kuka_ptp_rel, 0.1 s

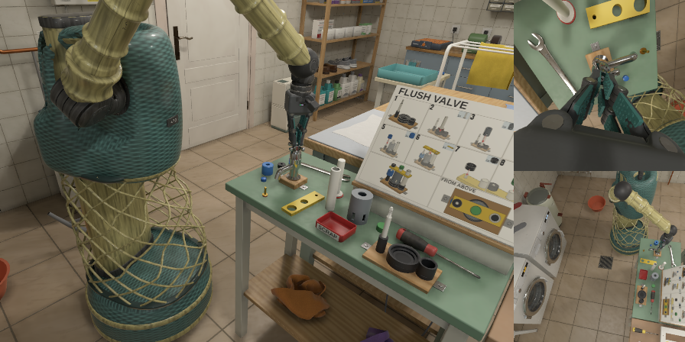R joints 142 6 44 111 140 51 119, 610 80 158, 0 -1 -100, -83 -56 0, 8. Torso joints 515. Camera 880 -894 587, -33 81 -48, 92 40 3

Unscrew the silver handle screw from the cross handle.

PTP_REL {A1 -1.64, A2 1.78, A3 1.96, A4 0.25, A5 -2.71, A6 1.82, A7 -9.64}
GRIP(5.7)
